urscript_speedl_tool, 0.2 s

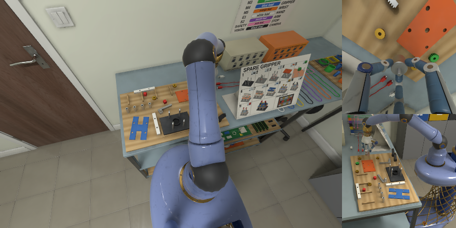R 216 643 625, 0 100 0, -42 0 91, 29, tips 0 -23 146, 20 11 146, -19 11 146. Base. Head -15 57. Camera 728, 0 84 54, 100 0 0

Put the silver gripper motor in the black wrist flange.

speedl(in_tool([0.114, -0.057, -0.153, 0.03, 0.01, 0.07]), a=5)
rq_move(229)
set_thumb([0.000, 0.029, -0.022])
set_index([-0.030, -0.017, -0.039])
set_middle([0.030, -0.016, -0.037])
set_base([0.000, 0.000, 0.00])
set_head([0.00, 0.00])
